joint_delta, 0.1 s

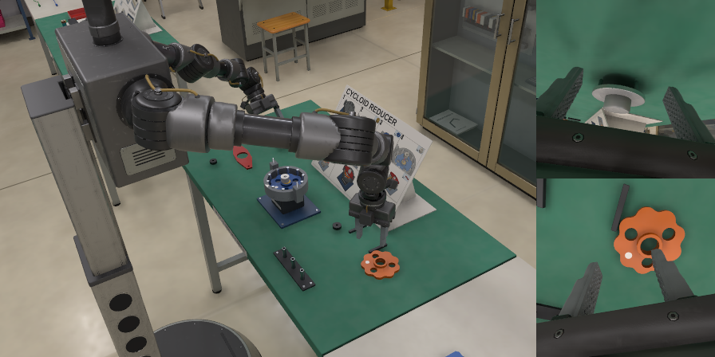R joints 80 34 -120 78 -53 -1 -75, 539 -329 84, 0 0 -100, 52 -85 -1, 56. L joints 57 26 -125 11 -6 67 52, 610 398 36, 12 -60 -79, 98 20 0, 90. Torso joints 894. Base. Camera -126 -1241 1116, 32 75 -59, 89 -45 -9

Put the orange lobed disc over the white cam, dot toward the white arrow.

R485514501454510514499500 L497501491499527502525500
